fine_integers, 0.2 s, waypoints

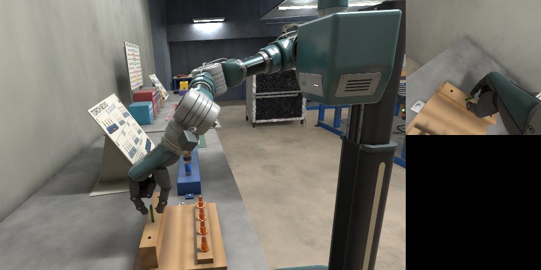R 542 250 892, 1 1 -100, 100 0 1, 7, tips 15 31 124, 16 62 126, 6 44 74, -10 41 66, -21 39 59. Base. Camera 444 707 1180, -4 -96 -29, -100 5 -5
54182,24974,89154,22156,22248,160,658,1505,3145,12450,1556,6215,12595,649,4390,7447,-1005,4054,6571,-2130,3927,5927,0,0,0

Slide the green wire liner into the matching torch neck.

54172,24986,89172,22150,22254,158,77,1505,3545,12450,1606,5616,12595,645,4394,7376,-1010,4064,6574,-2098,3917,5926,-6,-11,0
